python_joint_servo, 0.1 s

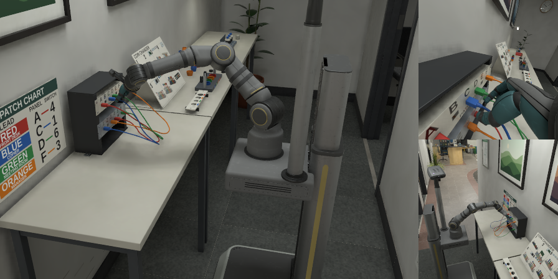R joints 25 43 53 79 -87 72 147, 649 -28 199, 61 1 -79, 1 -100 0, 12, tips 12 22 105, 13 57 105, 5 36 60. Torso joints 492. Base. Camera -33 1437 797, 19 -88 -44, -98 -22 2
arm.servo_j([0.443, 0.744, 0.930, 1.377, -1.519, 1.262, 2.573])
arm.gripper.move(0.012)
arm.move_thumb(0.012, 0.022, 0.105)
arm.move_index(0.013, 0.057, 0.105)
arm.move_middle(0.005, 0.036, 0.060)
torso.move(0.492)
base.move(0.000, 0.000, 0.000)

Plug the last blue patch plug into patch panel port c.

arm.servo_j([0.445, 0.741, 0.931, 1.378, -1.517, 1.263, 2.572])
arm.gripper.move(0.013)
arm.move_thumb(0.012, 0.021, 0.105)
arm.move_index(0.013, 0.058, 0.105)
arm.move_middle(0.005, 0.036, 0.063)
